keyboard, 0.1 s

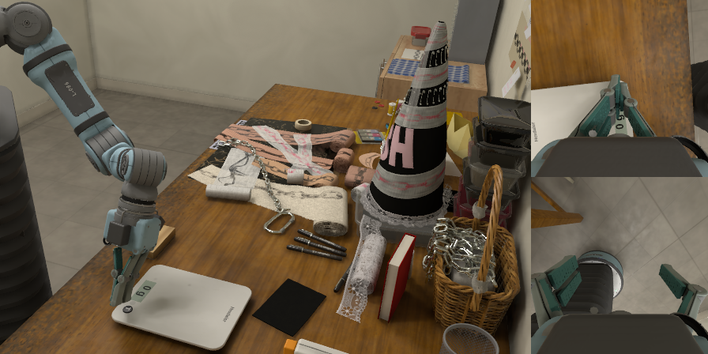R -676 712 528, 0 100 0, -90 0 -44, 120. L -237 638 720, -19 91 -37, -90 -1 43, 0. Camera 700, 2 48 88, 100 -4 0

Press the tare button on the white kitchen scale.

-
